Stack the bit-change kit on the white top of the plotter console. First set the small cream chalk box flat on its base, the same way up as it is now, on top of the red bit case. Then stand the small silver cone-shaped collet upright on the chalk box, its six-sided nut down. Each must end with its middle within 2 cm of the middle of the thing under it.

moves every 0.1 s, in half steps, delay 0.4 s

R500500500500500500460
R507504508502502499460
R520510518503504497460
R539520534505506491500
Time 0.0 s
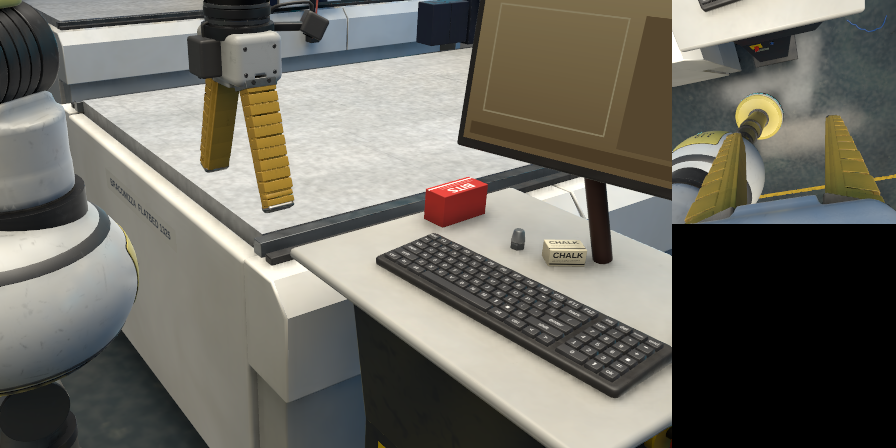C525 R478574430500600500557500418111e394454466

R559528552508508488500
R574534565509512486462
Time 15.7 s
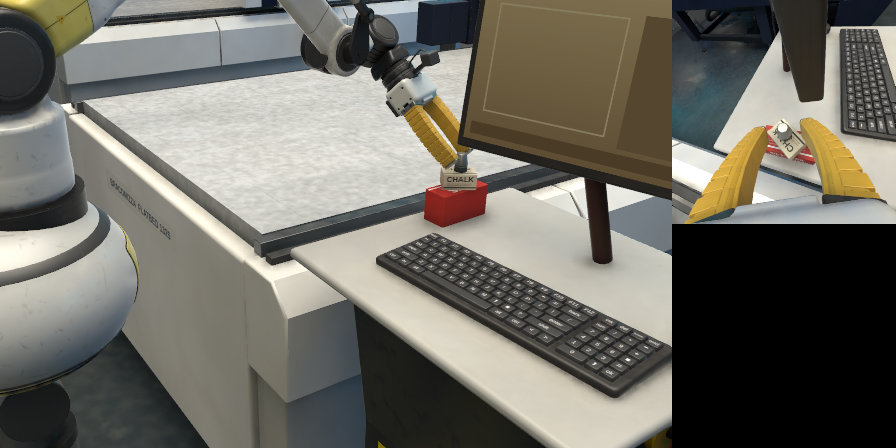C525 R556610563561571464448500414050e457504523

R458450523
R469464519
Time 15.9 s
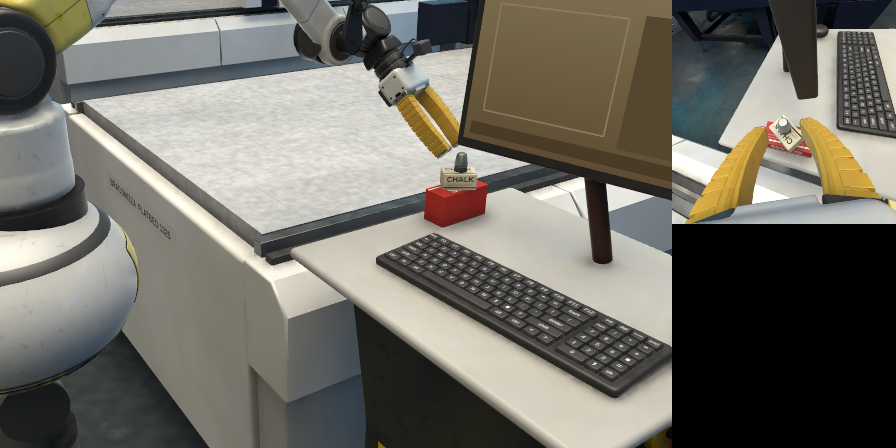C525 R550604567561571464449500414050e453499523

R483478511
hold
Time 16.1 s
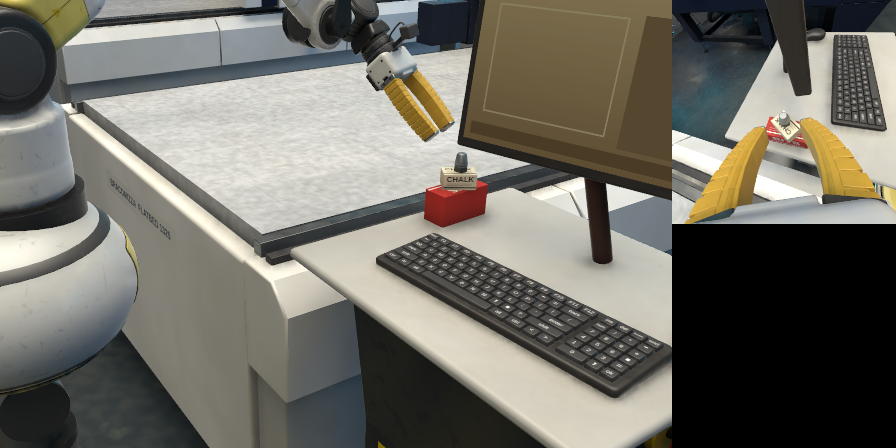C525 R546599569561571464449500414050e451497523

R500500500
R500502500
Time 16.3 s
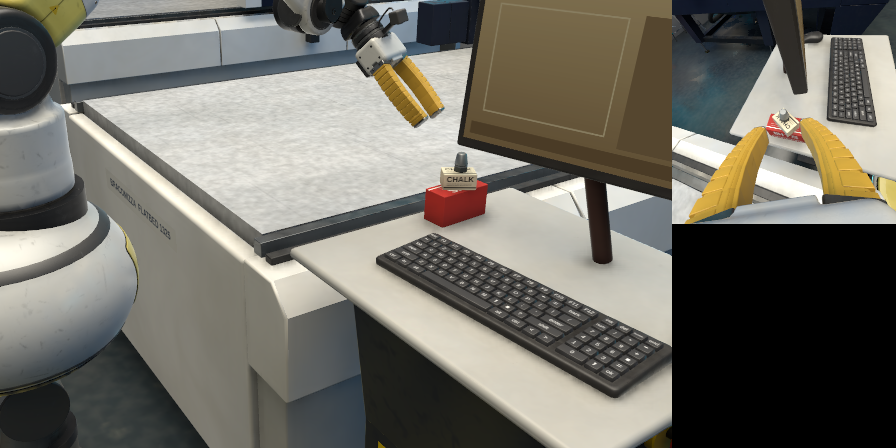C525 R542594572561571464449500414050e447493523

hold
hold
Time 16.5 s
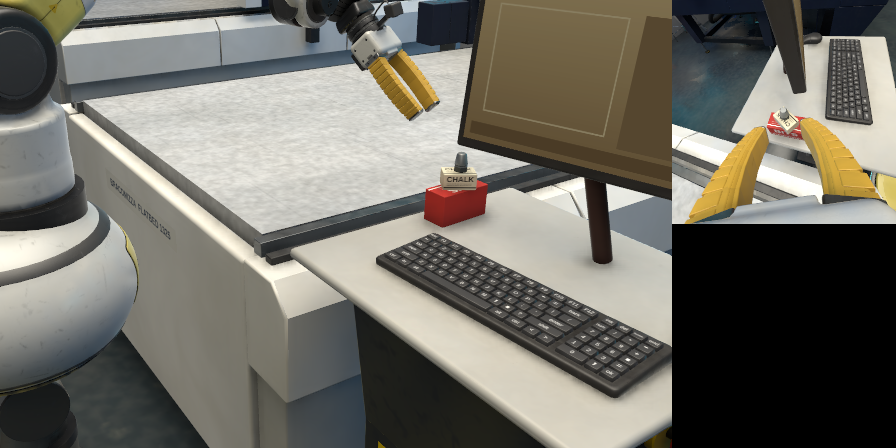C525 R540592573561571464449500414050e445491523

hold
hold
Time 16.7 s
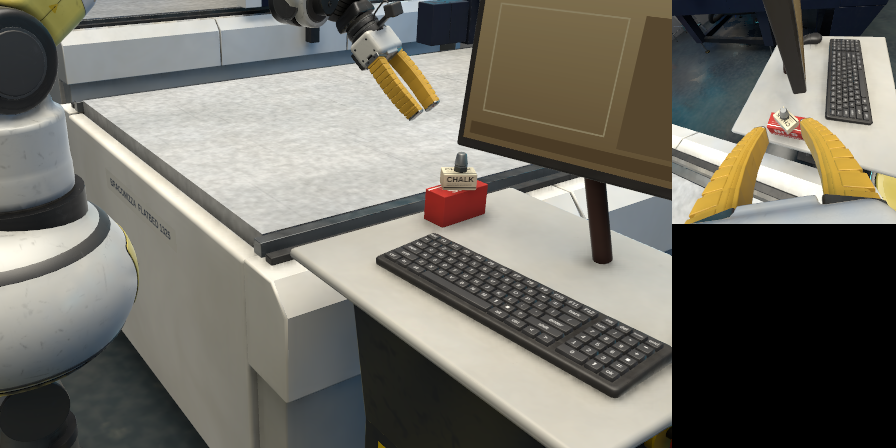C525 R541592573561571464449500414050e446491523

hold
hold
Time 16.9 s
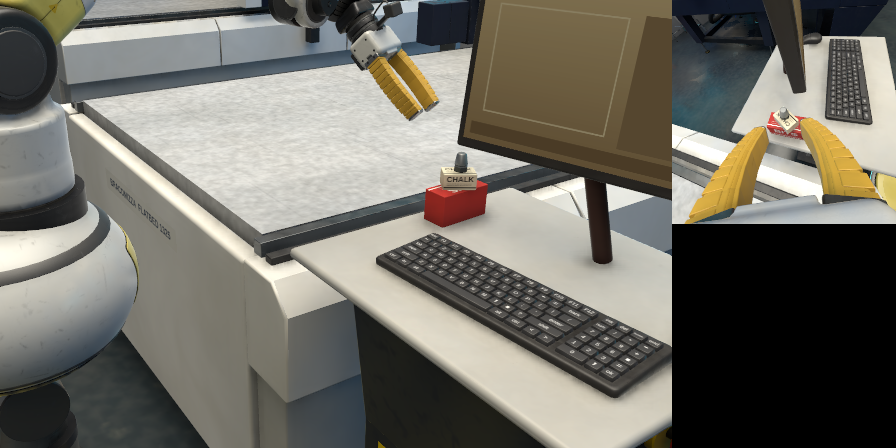C525 R540592573561571464449500414050e445491523

hold
hold
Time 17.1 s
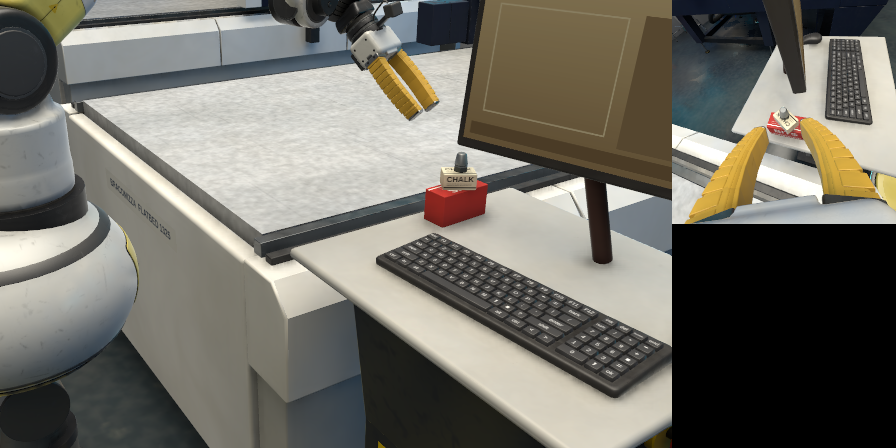C525 R540592573561571464449500414050e445491523

hold
hold
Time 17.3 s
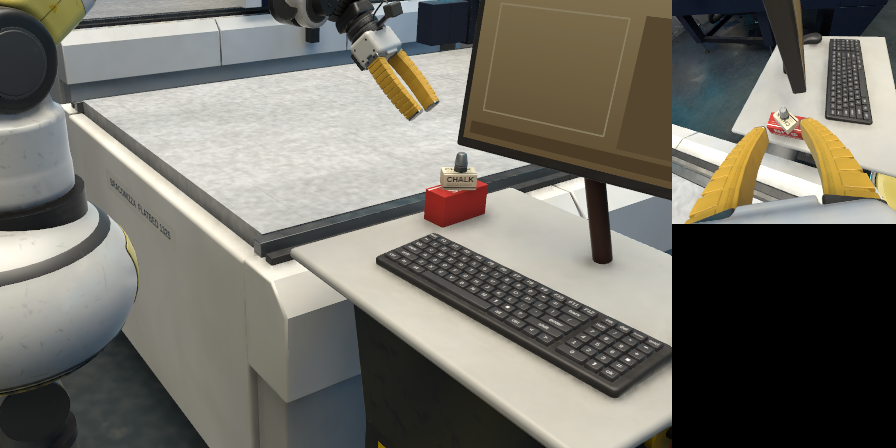C525 R540592573561571464449500414050e445491523

hold
hold
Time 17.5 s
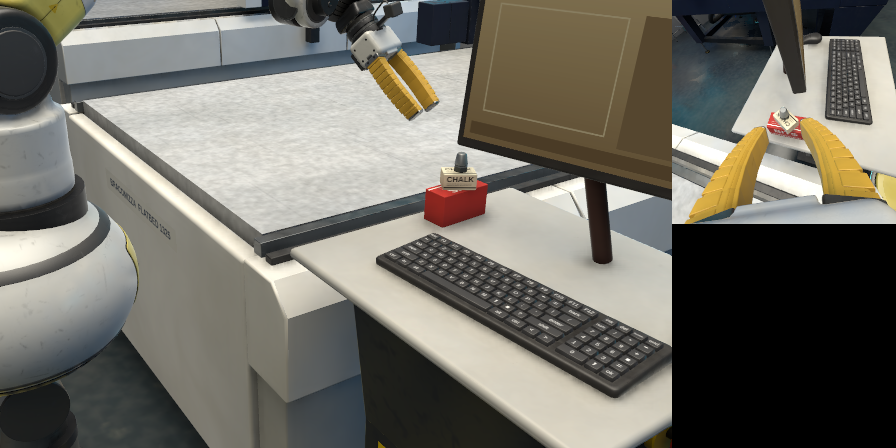C525 R540592573561571464449500414050e445491523

done
